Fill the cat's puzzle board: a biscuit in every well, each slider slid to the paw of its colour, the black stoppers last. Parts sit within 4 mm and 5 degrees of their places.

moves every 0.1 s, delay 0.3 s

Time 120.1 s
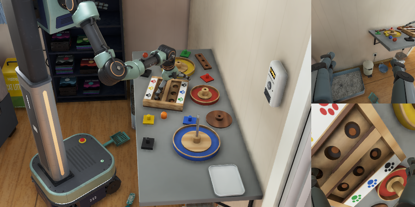C539 R525795646517598512580479557126t500398625i512599631m488600630e457728585 L420769812592534483479508403126t500575645i512426647m488426647e313728766

R499485499
R498487500
R499490499
R500493499
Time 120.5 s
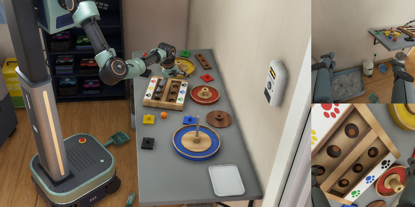C539 R525791646518598513580478556126t500398625i512599631m488600630e458725583 L420769812592534483479508403126t500575645i512426647m488426647e313728766

hold
hold
hold
hold
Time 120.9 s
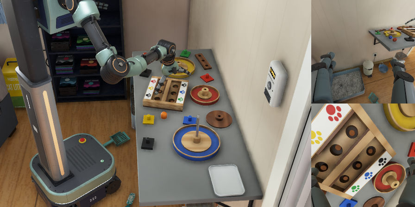C539 R525788646518598513580478556126t500398625i512599631m488600630e460722581 L420769812592534483479508403126t500575645i512426647m488426647e313728766

hold
R501505497
R502510494
R502514494
R501515496
R500512498
R500509499
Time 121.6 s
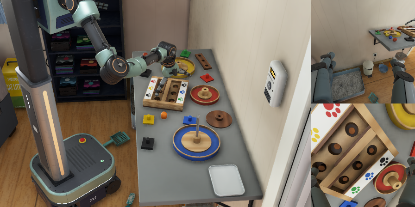C539 R525790644518598513580478556126t500398625i512599631m488600630e459723581 L420769812592534483479508403126t500575645i512426647m488426647e313728766

hold
R499501500
hold
R498500501
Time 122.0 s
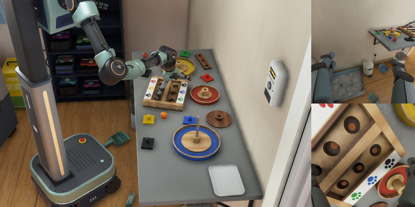C539 R526795644517598513580478556126t500398625i512599631m488600630e458726583 L420769812592534483479508403126t500575645i512426647m488426647e313728766

R498500502
R498500503
R498500502
R498500502
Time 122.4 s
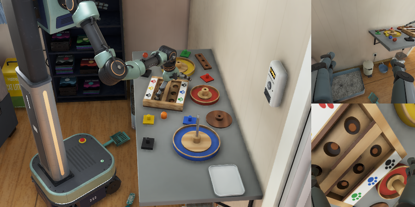C539 R525795644517598512580479557126t500398625i512599631m488600630e457726584 L420769812592534483479508403126t500575645i512426647m488426647e313728766

R498501502
R498500502
hold
hold
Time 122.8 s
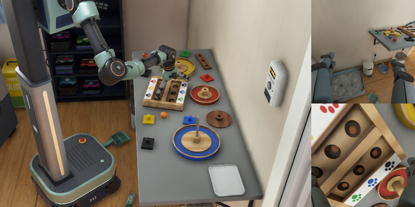C539 R525795645517598512580479557126t500398625i512599631m488600630e457727584 L420769812592534483479508403126t500575645i512426647m488426647e313728766

R499498500
R500494500
R500490499
R500486499
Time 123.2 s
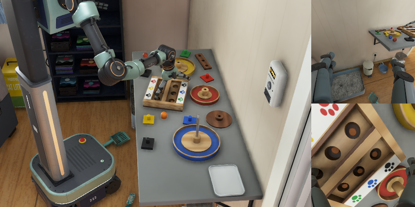C539 R524795646517598512580479556126t500398625i512599631m488600630e457728585 L420769812592534483479508403126t500575645i512426647m488426647e313728766

R499485499
R499486500
R499490499
R499493499
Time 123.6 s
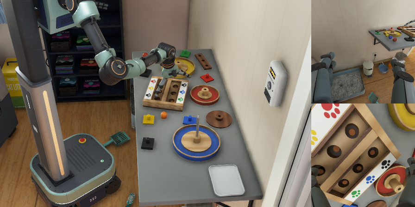C539 R525791646518598513580478556126t500398625i512599631m488600630e458725583 L420769812592534483479508403126t500575645i512426647m488426647e313728766

hold
hold
hold
hold
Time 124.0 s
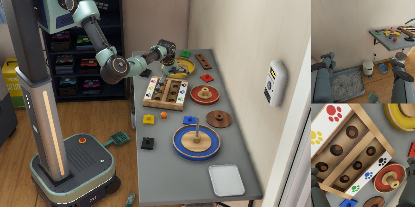C539 R524787646518598513580478556126t500398625i512599631m488600630e460722581 L420769812592534483479508403126t500575645i512426647m488426647e313728766

hold
R502505497
R503511494
R503515494
R502515496
R501512498
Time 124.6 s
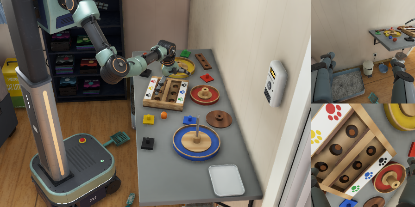C539 R525789645518598513580478556126t500398625i512599631m488600630e460722581 L420769812592534483479508403126t500575645i512426647m488426647e313728766

R499509499
R499504499
hold
R499501500500501499500
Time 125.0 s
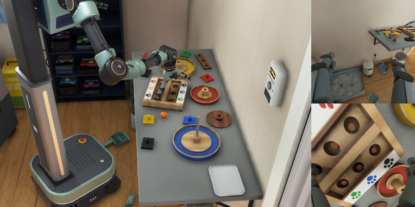C539 R526795644517598513580478556126t500398625i512599631m488600630e458725583 L420769812592534483479508403126t500575645i512426647m488426647e313728766

R498501502
hold
R498500502501500499500
R498501502
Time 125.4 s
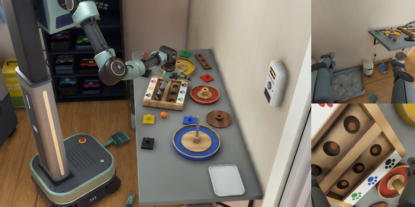C539 R526795644517598512580479556126t500398625i512599631m488600630e457726584 L420769812592534483479508403126t500575645i512426647m488426647e313728766

R498501503
R497501503
hold
R498501501
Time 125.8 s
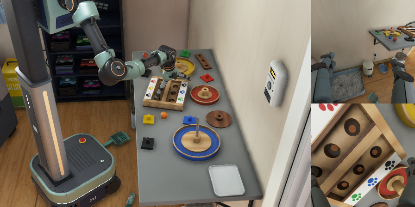C539 R525795645517598511580479557126t500398625i512599631m488600630e457727585 L420769812592534483479508403126t500575645i512426647m488426647e313728766

R499500500
R500498500
R500495499
R499490499
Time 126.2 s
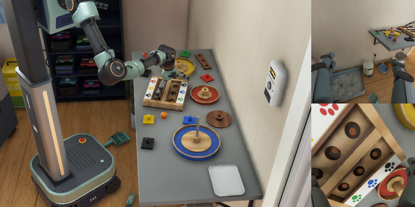C539 R524795646517598511580479556126t500398625i512599631m488600630e457728585 L420769813592534483479508403126t500575645i512426647m488426647e313728766

R499486499
R499485500
R499487500
R499490499
